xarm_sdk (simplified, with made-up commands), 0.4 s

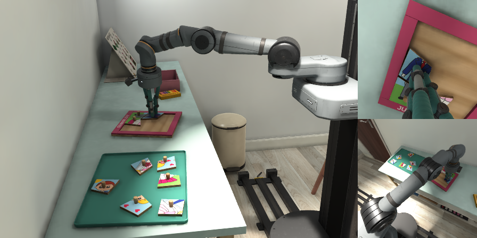R 693 -255 37, -1 -17 -99, -76 65 -10, 12. Base. Camera 691 1243 614, -7 -92 -38, -99 9 -5
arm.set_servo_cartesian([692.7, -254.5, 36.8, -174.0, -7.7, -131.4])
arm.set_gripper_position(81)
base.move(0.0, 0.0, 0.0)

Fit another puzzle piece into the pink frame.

arm.set_servo_cartesian([697.0, -258.8, 34.0, -174.1, -7.7, -131.4])
arm.set_gripper_position(67)
base.move(0.0, 0.2, 0.0)
